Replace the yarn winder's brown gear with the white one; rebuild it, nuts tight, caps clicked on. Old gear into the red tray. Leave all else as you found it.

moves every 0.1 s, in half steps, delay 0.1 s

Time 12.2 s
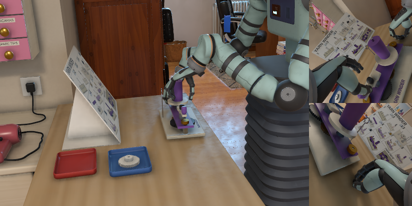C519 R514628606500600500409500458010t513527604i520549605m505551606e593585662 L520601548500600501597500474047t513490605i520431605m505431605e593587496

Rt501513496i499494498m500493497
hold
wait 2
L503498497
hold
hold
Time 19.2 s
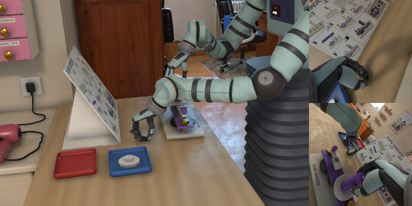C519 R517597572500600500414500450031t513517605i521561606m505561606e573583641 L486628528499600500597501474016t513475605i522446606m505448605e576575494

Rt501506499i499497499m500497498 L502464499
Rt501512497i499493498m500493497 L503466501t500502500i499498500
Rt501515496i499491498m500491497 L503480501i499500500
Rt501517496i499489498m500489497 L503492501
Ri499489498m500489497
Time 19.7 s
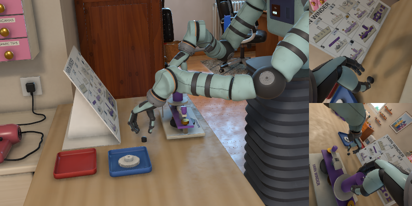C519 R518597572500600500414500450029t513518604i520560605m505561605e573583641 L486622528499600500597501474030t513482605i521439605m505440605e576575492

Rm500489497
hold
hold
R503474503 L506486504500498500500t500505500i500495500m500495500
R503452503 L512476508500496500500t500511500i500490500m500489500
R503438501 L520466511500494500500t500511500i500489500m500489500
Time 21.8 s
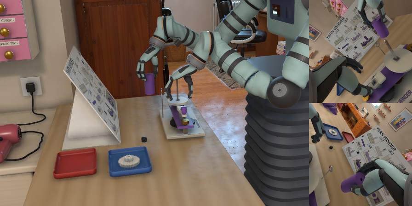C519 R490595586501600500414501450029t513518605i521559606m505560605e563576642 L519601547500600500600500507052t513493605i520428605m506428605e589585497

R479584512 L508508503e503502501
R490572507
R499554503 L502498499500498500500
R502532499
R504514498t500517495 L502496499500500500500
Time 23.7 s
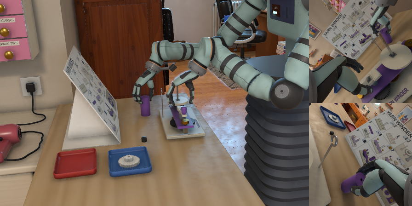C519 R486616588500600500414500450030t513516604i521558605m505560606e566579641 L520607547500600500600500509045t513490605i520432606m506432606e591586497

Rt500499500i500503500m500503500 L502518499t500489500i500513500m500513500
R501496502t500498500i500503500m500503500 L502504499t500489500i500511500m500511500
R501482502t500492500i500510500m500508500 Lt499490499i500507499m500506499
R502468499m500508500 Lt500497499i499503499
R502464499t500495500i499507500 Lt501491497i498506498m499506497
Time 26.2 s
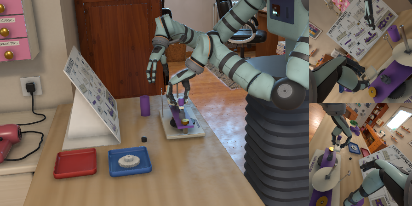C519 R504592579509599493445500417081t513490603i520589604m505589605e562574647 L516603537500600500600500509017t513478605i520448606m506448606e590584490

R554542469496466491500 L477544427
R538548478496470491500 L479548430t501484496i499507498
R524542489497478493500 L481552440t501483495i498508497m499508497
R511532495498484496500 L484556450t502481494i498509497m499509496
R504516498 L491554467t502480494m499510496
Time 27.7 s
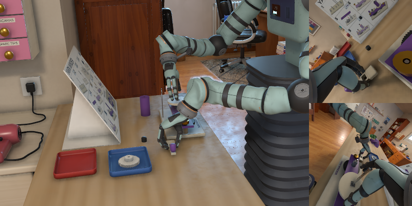C519 R516606572521598494474500403081t513490603i520589604m505589605e566578643 L508629512500600500600500509017t513478605i521448606m506448606e595580476

R501496502
L501496502
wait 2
R503512503501500502500 Lt501489497i499505498m500505498
R504524505 Lt500496499i500502499m500502499
R503526503e510512489 L503498501t500501500i500499500m500499500
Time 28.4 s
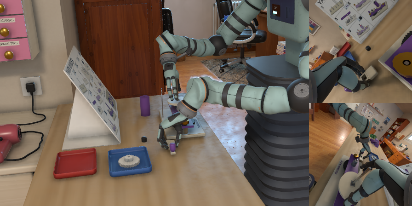C519 R516607572520598494474500403081t513490603i520589604m505589605e566578643 L507629513500600500600500509017t513478605i521448606m506448606e595580477

R503522501 Lt500501500i500499500m500499500
R503512501 Lt500502500i500498500m500498500
L502494499t500502500i500497500m500498500
L502482499t500505500i500492500m500493500
L502470499t500507500i499489500m500490500
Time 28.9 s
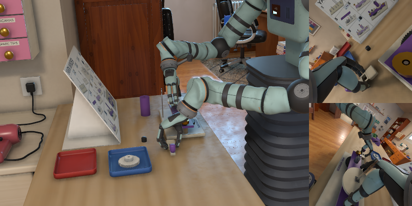C519 R517612572520598494474500403081t513490603i520589604m505589605e568580642 L508629513500600500600500509022t513480605i521446606m506446606e595581477

L501464502t500504500i499492500e492490493
L501468502e490492493
L503480501e495496498
L502490499
hold
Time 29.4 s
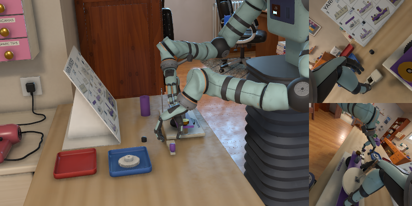C519 R517612572520598494474500403081t513490603i520589604m505589605e568580642 L508622513500600500600500509037t512485605i520436606m506436606e594579475

hold
Rt500502501i500495501m500497500 Lm500501500
Rt500508501i500489501m500491500
Rt500511501i500487501m500487500
Rt500512501i500495500m500489500
Ri500501500m500495500
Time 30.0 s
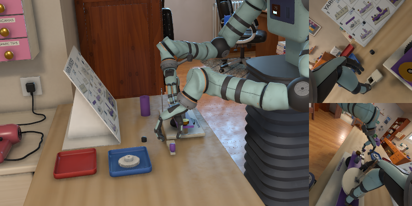C519 R517612572520598494474500403070t513497604i520579605m505580605e568580642 L508621512500600500600500509037t512485605i520436606m506436606e594579475

Rt500499500i500498500m500499500
Rt500504501i499492501m500495500
Rt500511502i499488501m500491500
Rt500515502m500491500
Rt500515501m500491499
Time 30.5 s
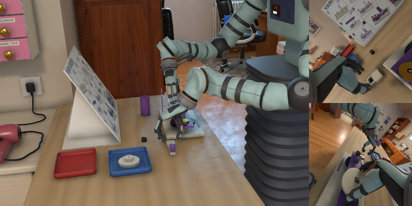C519 R517612572520598494474500403066t513499606i520578606m505577605e568580642 L508621512500600500600500509037t512485605i520436606m506437606e594579475

Rt500515501
hold
Ri500490500
R501496502 Lt500502500i500498500m500498500
R501484502 L502492504500508500500t500507500i500492500m500492500
R501468502 L502488504500516500500t500509500i500490500m500490500
R502456504 L504484505500526500500
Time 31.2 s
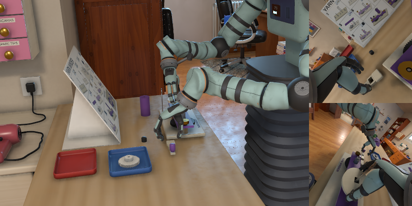C519 R517610572520598494474500403065t513499606i520577605m506577605e568580642 L508621513500600500600500505044t512489605i520432606m506432606e594579474

R503448503 L508482507500534500500
R502444499 L509482511500536500500
R502444499 L509482511500536500500
R503446501e479482503 L508482512500536500500
R503446501e478482501 L508484514502536499500
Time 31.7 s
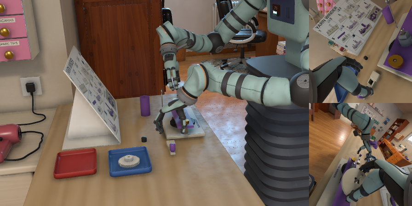C519 R517596572520598495474500403066t512499605i520577605m506577605e563575645 L509617515500600499596500473055t512494605i520426606m506427606e593573467

R501448502e478478504 L511486515502538499500
R501452502e478476504 L510486513500538500500
R502462504e483482506 L511486515500536500500
R501472511e488486508 L509486516502536499500
R497484523e495490513 L511486515502536499500
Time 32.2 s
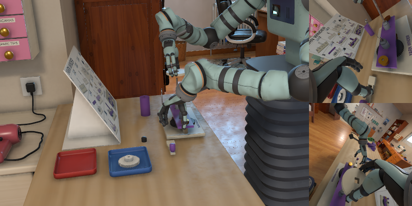C519 R517584573520598495474500403066t512499605i520577605m506577605e558570647 L512614519500600499581500441055t512494605i520426606m506427606e590567463

R494494536e502494519 L511486515500536500500
R490506551e512500525 L512488517500536500500
R489516562e516502530 L510488517500536500500
R487524568e520504530 L512488517499538498500
R487530568e521506528 L511488515499538498500
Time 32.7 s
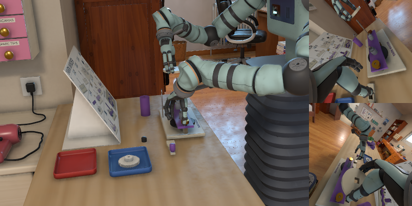C519 R514586585520598494474500403066t512499605i520577605m506577605e560569654 L514611523500600499555500417055t512494605i520426606m506427606e586563461

R488532565t502515501m499493500e520506524 L511490515502536499500
R489534562e518506520 L512492517502536499500
R489538562503500501500e519506518 L512492517500536500500
R488538560e517506514 L512490517500536500500
R488540560 L512492517500536500500
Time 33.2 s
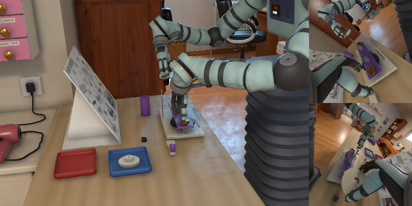C519 R510596603520598495475500403065t513498605i520577605m505576605e567571661 L517609527500600500522500403055t512494605i520426606m506427606e581561464

R489542558 L512492517500536500500
R488544556 L512494517499536498500
R490548555 L511498515499536498500
R490550551t499515502m500493500 L511502515500534500500
R492552545 L509502511500530500500
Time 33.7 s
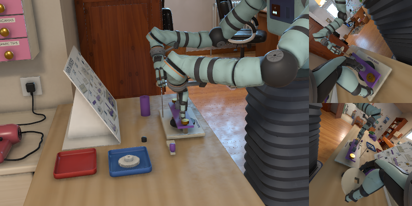C519 R506610620520598495475500403065t513498605i520577605m505576605e570572663 L520609532500600500487500401055t512494605i520426606m506427606e575559469

R493552538 L507504506500524500500
R496552530 L503504503500516500500
R499546516 L503502501500508500500
R500538504
R501526502
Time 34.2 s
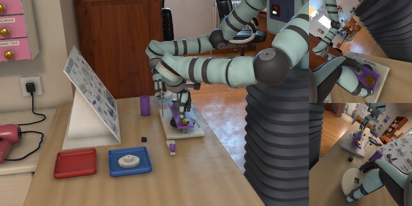C519 R504625628520598495475500403066t512498606i520577605m505576605e571574661 L520610533500600500471500404055t512494605i520426606m506427606e572559473

R502516499
R502506499
hold
hold
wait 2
Rt501515502i499492501
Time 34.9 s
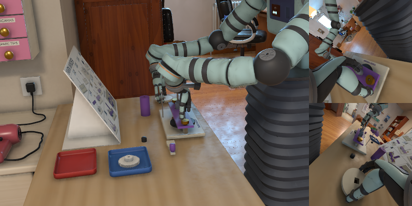C519 R504629628520598495474500403066t512498606i520577605m505576605e570575659 L521610533500600500471500404055t512494605i520426606m506427606e572559473

L504498498
hold
hold
hold
R502498499t501507501i500496500m500497500 L504512498t500495500i500504500m500506500
Rt499500500i500499500m500499500 L503526497t500489500i500510500m500511500
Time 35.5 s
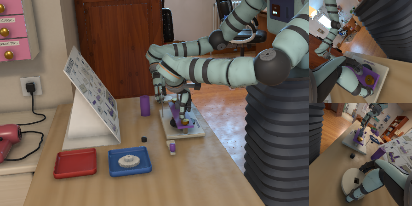C519 R504629628520598495474500403066t512498606i520577606m505576605e570575659 L521610533500600500472500404055t512494605i520426606m506427606e572559473

Rt500499500i500501500m500501500 L503530497t500488500i500511500m500512500
Rt500499500i500502500m500502500 L502526499t500489500i500511500m500513500
Rt500499500i500503500m500503500 L503514501t500490500i500512500m500513500
R502496499t500499500i500503500m500504500 Lt500490500i500513500m500509500
R502484499t500497499i500507500m500513500 Lt500491500i500507500m499502499
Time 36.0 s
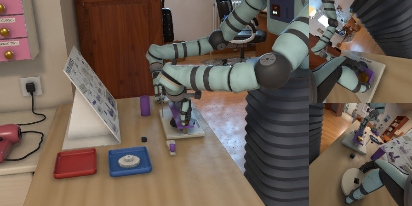C519 R504629628520598495474500403070t512495605i520579606m505578605e570575659 L521618533500600500472500404027t512481605i520440606m506442606e573562475

R502470499t500496499i500507499m500513500 Lt500499499i500502499m499504498
R504464498t500496499i500507499m500508500 Lt501493497i499504498m499507497
R504468498t500497499e499498503 Lt502487495i499507497m500511496
R502480499i500504499 Lt502484495i499509497m500511496
Rt500498500 Lt502483495m500512496
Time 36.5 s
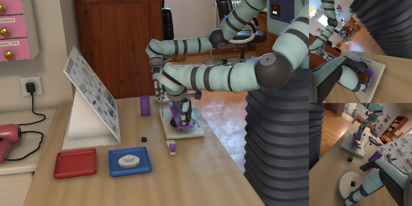C519 R504622628520598495474500403081t512491604i520586605m505590606e571574661 L521618533500600500471500404020t513477604i520445605m505444606e573562475

hold
Li498508498
hold
hold
hold
hold
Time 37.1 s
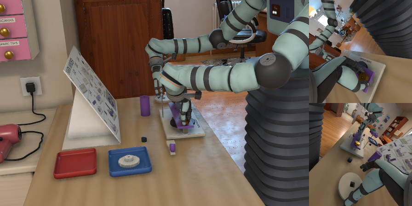C519 R504622628520598495474500403081t512489603i520589604m505590606e571574661 L521618533500600500471500404019t513477604i520446605m506445606e573562475

R503496497
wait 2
R502496499
hold
R503494497500502500500t500504502i500495501m500497500
R506480489501512502500t500510502i500489501m500491500
R509464476502524504500t500513501i500486501m500488500
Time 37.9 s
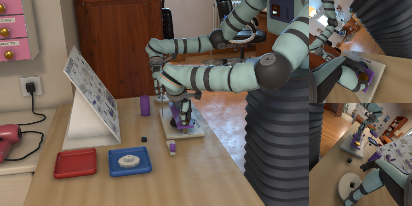C519 R504621627520598495474500403081t512490603i520588605m505590606e571574661 L521618533500600500471500404019t513477604i520446605m506445606e573562475

R518450457503540507500t500512500i500490500m500489500
R524444436504554509500t500502500i500496500m500496500
R528446421505560511500t500503500i500498500m500495500e547534487
R532456411507562510500t500503500m500498500e538540463
R533472404508562507500t500510500i500496500m500496500e530542440
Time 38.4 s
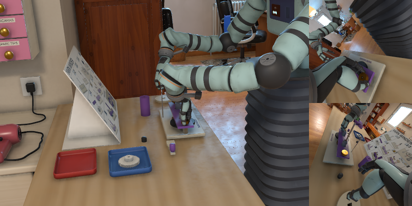C519 R508609614510599493437501422061t513502605i520575606m505577606e583580663 L521618533500600500471500404019t513477604i520446605m506445606e573562475

R530484403508562507500t500501500i500499500e524542418
R527498415508556507500t500504500i500497500m500496500e523538410
R523510430507548506500t500497500i500501500m500499500
R516518453506536504500
R510522473505522502500i500502500e506506471
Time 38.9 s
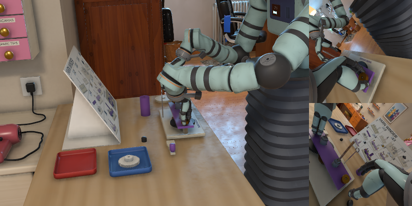C519 R515607590501600497406500466051t512508605i520572606m505572606e590591643 L521618533500600500471500404019t513477604i520446605m506445606e573562475

R506514489504510500500e498500495
Rm500501500e496500500
R503498501500500500500
hold
R502498499
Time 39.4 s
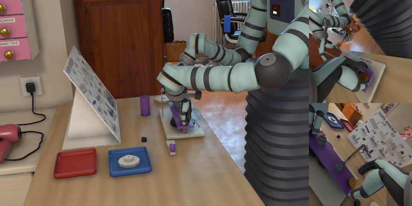C519 R517610587500600500403500477055t512506605i520573606m505573606e591592639 L521618533500600500471500404019t513477604i520446605m506445606e573562475

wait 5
R501498502
hold
hold
hold
R500512500500502500500t500504500i500495500m500494500
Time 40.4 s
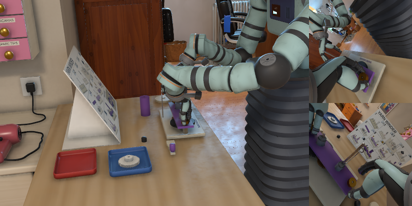C519 R516610587500600500403500477055t512506605i520573606m505574606e591592639 L521618533500600500471500404019t513477604i520446605m506445606e573562475

R498526501t500509500i500490500m500489500
R500530500t500510500i500489500m500488500
R502524499t500510500i500489500m500488500
R503512501t500510500i500487500m500487500
R503502501t500510500i500487500m500488500
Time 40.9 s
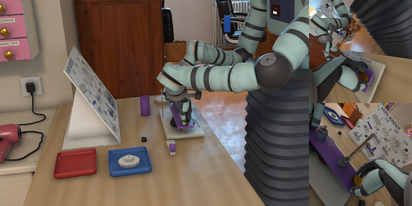C519 R516617587500600500403500477032t512516605i520561606m505560606e592592640 L521618533500600500471500404019t513477604i520446605m506445606e573562475

Rt500511500i500494500m500494500
Rt500501499i499498499m500498499
Rt501505498i499496498m500496497
Rt502511496i499492497m500493496
Rt502515495i499490497m500491496
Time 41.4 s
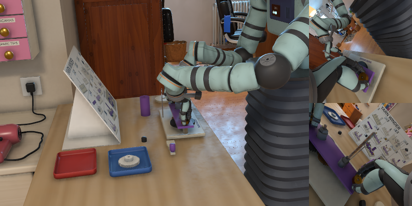C519 R516617587500600500403500477020t512523604i520556606m505555606e592592641 L521618533500600500471500404019t513477604i520446605m506445606e573562475

hold
Rt502515495i498489497m499490496
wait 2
R502496499500484500500 L501496497500484500500
R502496499500464500500 L501496497500464500500
R504496498500434500500 L501496497498434501500t501484495m499512494
R504496498500406500500 L501498497498406501500
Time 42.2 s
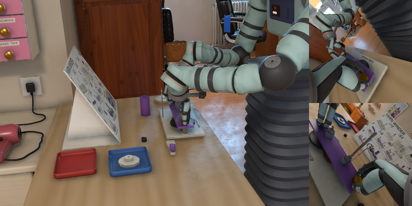C519 R516618587500600500409500458018t513523604i520555606m505553605e590590645 L521618533500600500491500400019t513477604i520446605m506445606e575563473

R504496498499394498500 L503498497501394502500e561524465
R504496500499392498500 L504496498501392502500
R504496500499392498500e427446518 L504496498501392502500e557550509
R504496500499392498500 L504496498502392504500
R504496500499392498500 L502496499501392502500
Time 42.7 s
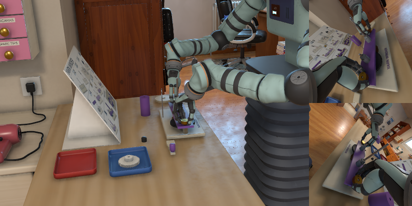C519 R516618587500600501486501401018t512523604i520555606m505553605e572575660 L521618533501600499578499438019t514477604i520446606m506445605e590571467

R504496500500392500500 L502494499501392502500
R504496500500392500500 L502494499499392503500t499484495m499511496
R503494501502396499500 L502496499499394503500
R503494501502412499500 L504496500498408501500e505528608
R503496501502434499500 L504494500496430502500e486506566
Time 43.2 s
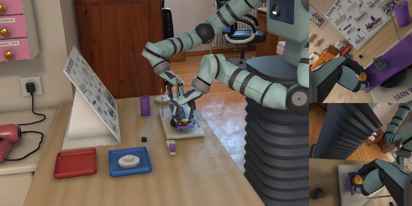C519 R516617587500600500576500435018t512523604i520554605m505553605e553564647 L521618533501600501595499532019t513477604i520446605m505446605e601589492

R503494501502462499500 L504494500496460502500
R503494501t502517495m500492497 Le492498510
R503496501501500502500
hold
hold
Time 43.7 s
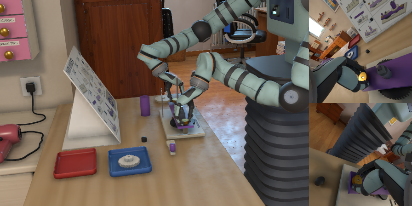C519 R516617587500600500589500455018t512523604i520554605m505553605e549561639 L521617533500600500584500555019t513477604i520446605m505446606e599590501

L502496499
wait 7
Rt503516496m500493498 Lt499484495m500509496
R503496501500504500500t501508498i499495499m500496499 L502496499500502500500t499492498i499504499m500505499
R503496501500508500500t500499500i500501500m500500499 L503494501500506500500t500501500i500499500m499500500
R503496501501514502500m500501500 L504494500500512500500m500499500
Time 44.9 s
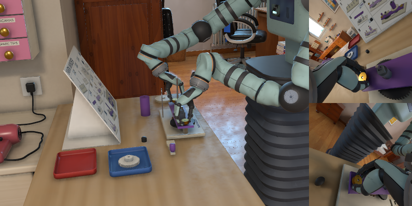C519 R516617587500600500589499455018t511522604i520554605m505553605e549561639 L521618533500600500584500554019t513478604i520446605m505446606e599590501

R503496501501522502500t500499500i500502500m500502500 L504496498500522500500t500502500i500498500m500499499
R503496501500544500500t500498500i500502500m500502500 L502496499500544500500t500502500i500498500m500498500
R502496499500568500500t501497500i500503500m500503500 L501496502502568499500t500503500i500497500m500497500e482466403
R502498499500588500500t502496500i500505500m500505500 L502498499502588499500t500505500i500495500m500495500
R503498501500602500500m500505500 L502498499502600499500t500503500
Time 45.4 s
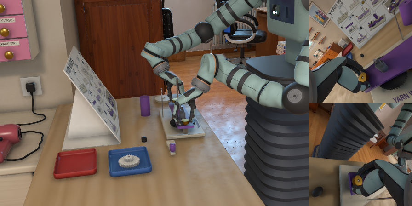C519 R516617587500600500569500428025t511519604i520557606m505556605e553564647 L521617533500600499597500523025t513481604i520443606m505443606e597586488

R501496502498608501500t501499501 L502496499502606499500t500501500
R501496502498608501500e567534551 L504496498504608498500
R502498499498608501500t500501500m501500500 L504496498503608497500
R502498499499608503500 L501494497504606498500
R502496499499606503500e567552489 L498494496504606498500e446448498
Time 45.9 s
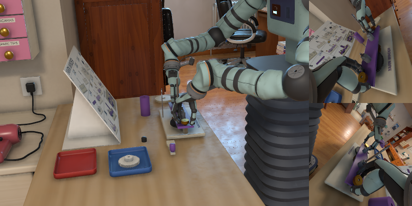C519 R516617587501600501477501403032t512517605i520561606m505561605e569572662 L521618533500600498572498431032t513483604i520439606m505439606e586565463

R502494499497606503500 L497494497502606499500
R502496499499608503500 L498494501504606498500
R502496499499608503500 L502494504504606498500
R500494500502608504500 L502496504502608499500
R503494501503606501500e527530395 L501496502500604500500
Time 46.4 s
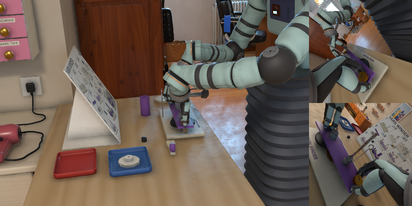C519 R516618587501600499405501467031t512518604i520561606m506561605e587588649 L521618533500600500481500402031t513483604i520439606m505439606e572557470

R503496501501590502500e496508429 L501494502499588498500
R500496500502570504500e485500452 L502494504499568498500
R502494499502540504500 L502496504500540500500
hold
hold
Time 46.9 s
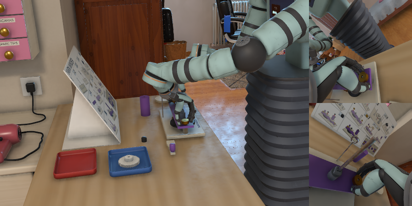C519 R516617587500600499407501538031t512517604i520561606m506561605e589592631 L520617533500600501421500439031t513483604i520439606m505439606e561553486

hold
hold
hold
R500498500500498500500t500505500i500494500m500495500e489496509 L501496502498498501500t500495500i500506500m501506500
R500498500500496500500e483494516 L503496501498496501500
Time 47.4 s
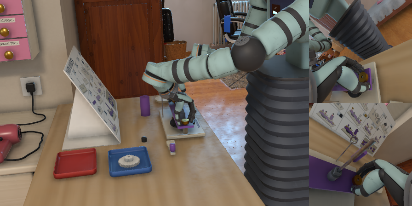C519 R516617587500600500408500538031t512518604i520561606m506561605e589592630 L521617533500600500421500439031t513483604i520439606m505439606e560553487

R501498502500494500500i500494500m500494500e484492518 L503498501500494500500t500495500i500506500
R503496501500494500500t500504500i500494500m500494500e486494517 L503498501500494500500t500495500i500502499m500501499
R503496501500494500500t500502499i500497499m500498499e490494516 L502498499500494500500
R503498501500488500500t501509498i499494498m499496498e494496516 L502498499500488500500t500497499i499504499m499503499
R502498499500464500500t501515496i498491497m499493497 L502496499500464500500t501492498i499508499m499507498
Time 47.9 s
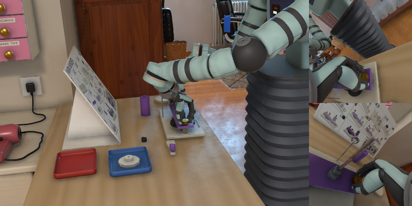C519 R516617587500600500406500533021t513522604i520555606m506555606e586590635 L521617533500600500425500434022t513477605i521443605m506442605e561553486

R502496499500440500500t501517495m499493497 L503496501500440500500t501486496i498511498m499510497
R502496499499416498500t501517495i499490497m500493497 L503496501501418502500t502484495i498511497m500509497
R503496501499400498500i499489497m500492497 L502496499501400502500t503483495m500509497
R503496501499394498500 L501496497501392502500i498510497
R503498501499390498500 L502496499501392502500
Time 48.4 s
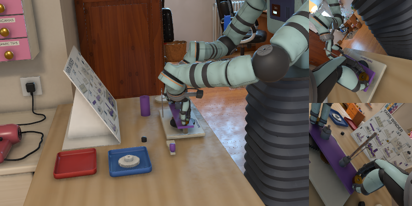C519 R516617587500600501407501462018t512524604i520555606m505554605e578581656 L521617533500600498487498401018t512477604i520445606m505446605e571557472

R504498500498390496500 L504498498501392502500
R503496501497392497500 L504498498503392501500e547522474
R502496504497394499500e445444499 L504498500503392501500
R501496502499394498500 L505496502501392502500
R501496502499392498500 L503496501500390504500
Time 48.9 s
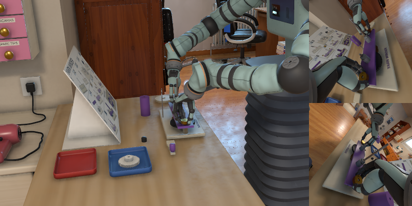C519 R516617587500600501485501401018t511524604i520555606m505555605e562560668 L521617533502600499578498437018t512476604i520445606m505446605e584562462

R501496502499390498500 L503496501500390504500
R503496501499390498500 L503496501499390503500
R503496501499394498500t504516495 L503496501498394501500
R501496502500410500500 L503496501496410502500
R501496502500432500500 L503496503496430502500t502482494m500506498
